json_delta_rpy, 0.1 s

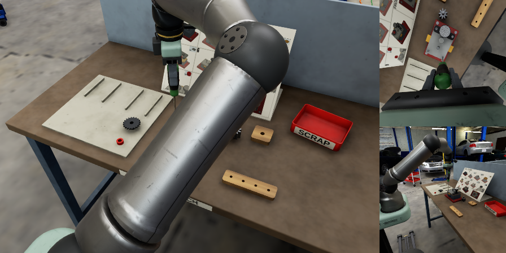R 564 128 241, 0 -1 -100, -87 -49 0, 33. Camera -47 -217 741, 64 31 -70, 43 -90 -1

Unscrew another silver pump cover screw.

{"arm": {"position": {"x": 0.7, "y": 0.5, "z": 1.0}, "rotation": {"roll": 0.1, "pitch": 0.1, "yaw": 10.2}, "grip": 0.00}}
